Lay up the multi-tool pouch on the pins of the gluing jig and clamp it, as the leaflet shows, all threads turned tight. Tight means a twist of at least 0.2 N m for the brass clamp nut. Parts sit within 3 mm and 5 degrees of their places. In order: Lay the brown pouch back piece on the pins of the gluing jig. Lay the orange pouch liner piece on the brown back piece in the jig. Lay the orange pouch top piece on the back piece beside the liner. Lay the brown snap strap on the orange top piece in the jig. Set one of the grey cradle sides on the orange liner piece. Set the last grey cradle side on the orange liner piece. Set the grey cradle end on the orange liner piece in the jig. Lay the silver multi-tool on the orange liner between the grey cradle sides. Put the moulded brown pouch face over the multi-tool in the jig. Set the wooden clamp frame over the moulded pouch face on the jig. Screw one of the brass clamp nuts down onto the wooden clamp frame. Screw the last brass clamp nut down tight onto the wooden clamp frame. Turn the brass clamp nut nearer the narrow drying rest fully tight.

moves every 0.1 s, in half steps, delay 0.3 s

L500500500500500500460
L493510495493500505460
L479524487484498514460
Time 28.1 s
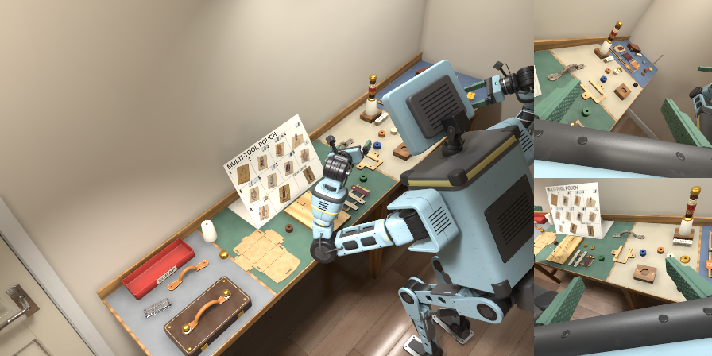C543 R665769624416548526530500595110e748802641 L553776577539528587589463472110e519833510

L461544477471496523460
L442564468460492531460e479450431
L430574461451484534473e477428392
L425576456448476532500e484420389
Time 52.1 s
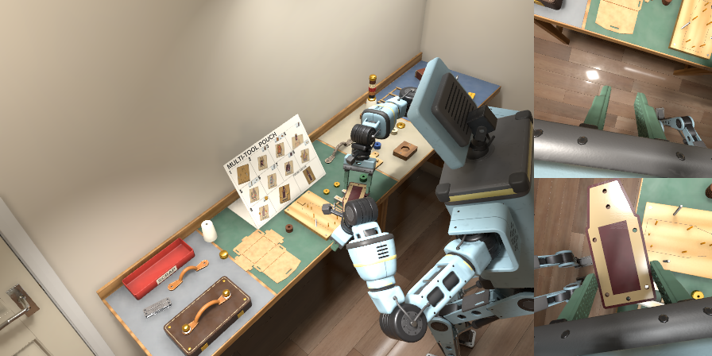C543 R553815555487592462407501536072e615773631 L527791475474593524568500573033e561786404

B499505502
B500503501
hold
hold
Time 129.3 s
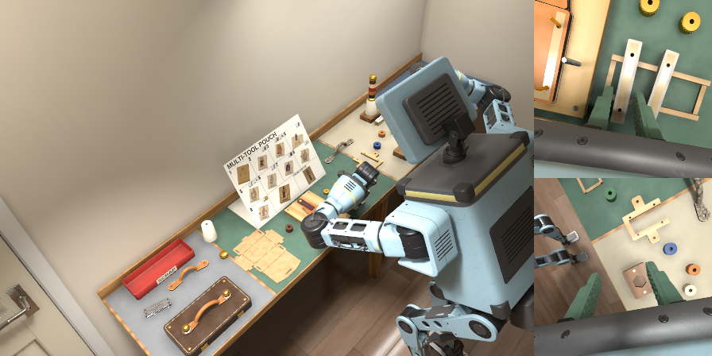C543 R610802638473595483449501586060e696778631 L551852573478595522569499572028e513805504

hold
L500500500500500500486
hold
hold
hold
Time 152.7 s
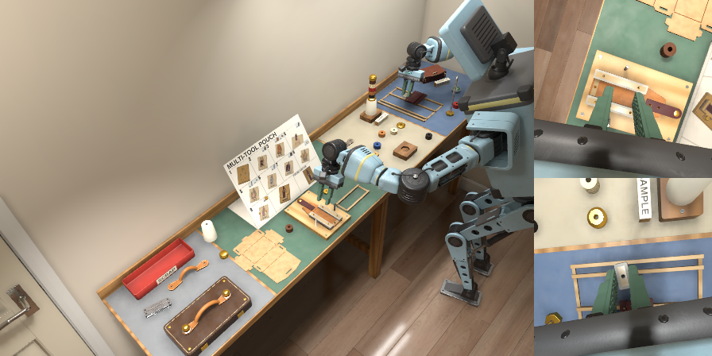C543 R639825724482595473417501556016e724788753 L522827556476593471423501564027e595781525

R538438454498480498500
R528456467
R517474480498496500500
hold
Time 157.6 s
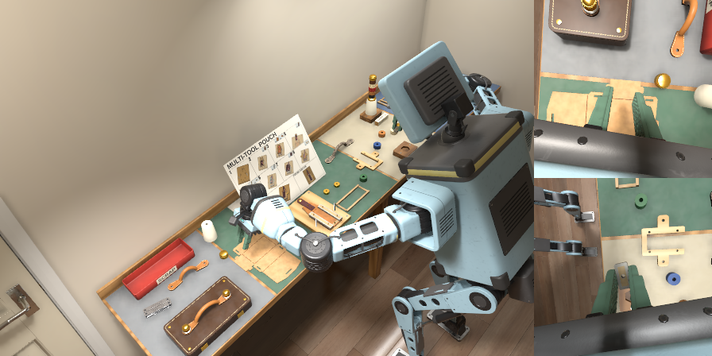C543 R603806630482595473419501558016e685780653 L442827509470593477440501580027e504781461

B499538489
B498537490
B498537490
B499536490
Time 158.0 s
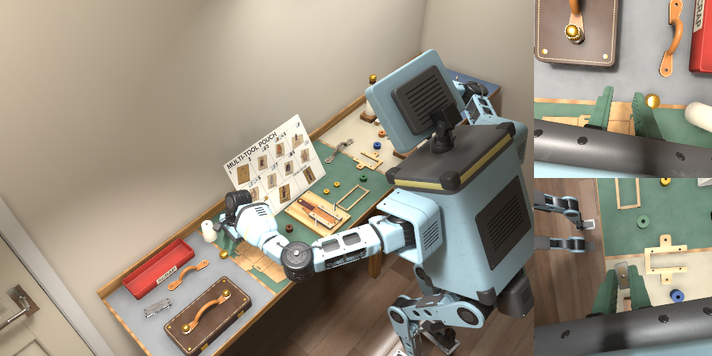C543 R595806619481595474421501561016e677780639 L430827503469593478443501582027e490781453

B499535490
B499534491
B499533491
B499532491
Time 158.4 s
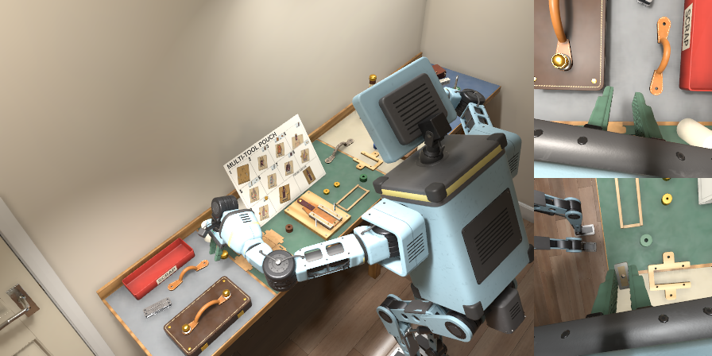C543 R586806609480595474423501564016e670780627 L418827499469593479445501584027e477781447

B499531491
B499530492
B499529492
B498528492
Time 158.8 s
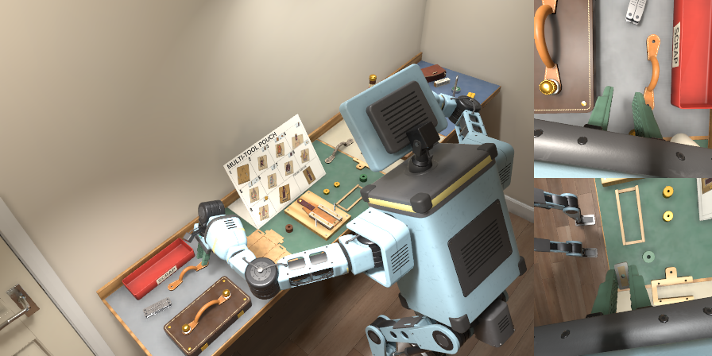C543 R580806602479595475424501565016e664780619 L408827495468593480447501585027e468781443

B498526493
B499524494
B500523494
B500521494
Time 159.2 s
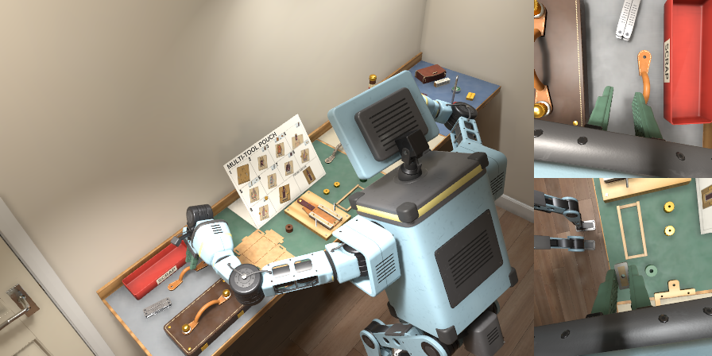C543 R572806593479595475426501568016e656780607 L398827492468593481450501586027e455781437

B499520494
B499518495
B499517495
B499515496
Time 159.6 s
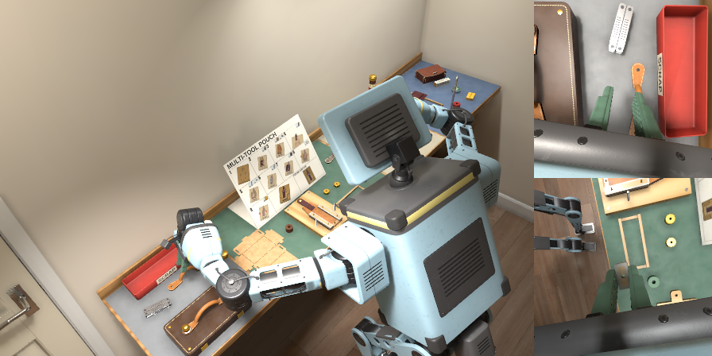C543 R566806588478595476427501569016e651780600 L390827490467593481451501587027e446781434

B499513496
B500511497
B500510497
B500508498
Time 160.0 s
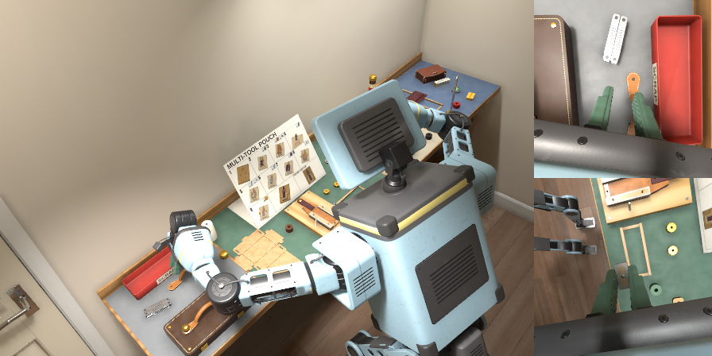C543 R562806584478595476428501570016e648780595 L385827488467593482453501588027e441781432

B500506498
B500504499
B499503499
hold
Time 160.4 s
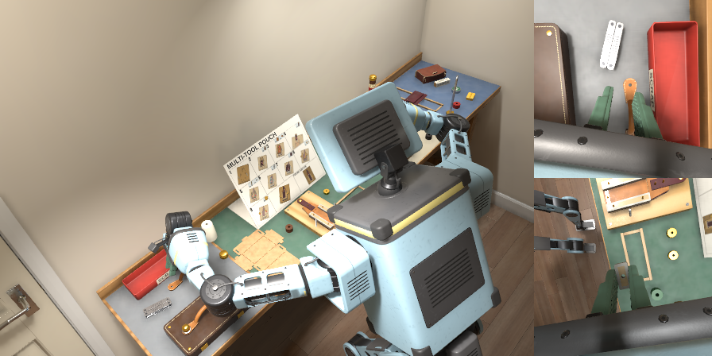C543 R560806582478595476429501570016e646780593 L382827487467593482453501588027e437781431

hold
hold
hold
hold
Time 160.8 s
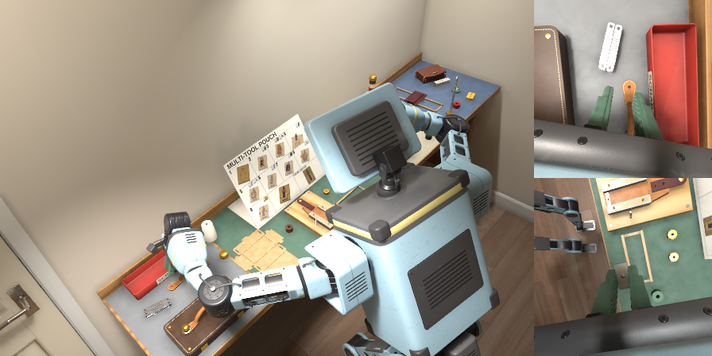C543 R560806581478595476429501571016e645780592 L381827487467593482454501589027e437781430

hold
R491508489 L488506484500500500515
R481520475 L474512468
R467532458 L456520446
